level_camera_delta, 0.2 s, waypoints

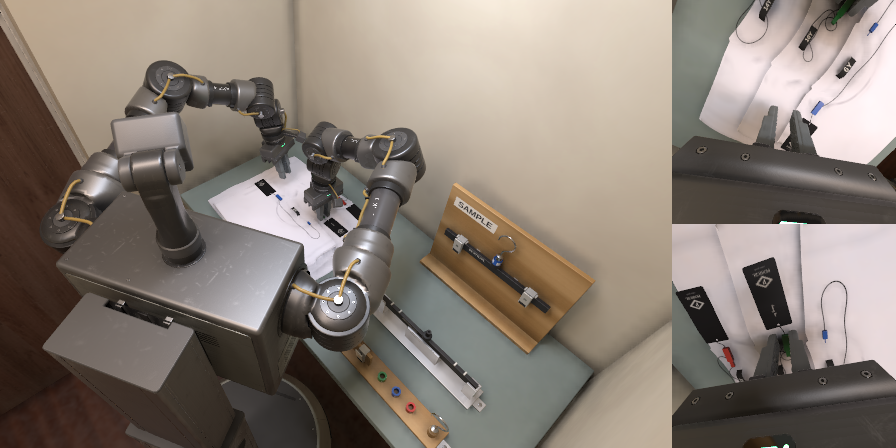R -7 975 851, 0 100 0, -76 0 -65, 16. L -131 927 981, 18 98 -10, -47 0 -88, 19. Base. Camera 1005, 2 77 64, 100 -3 0

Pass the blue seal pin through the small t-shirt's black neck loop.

R500492499500494500507 L469498511507473518500 B500500500
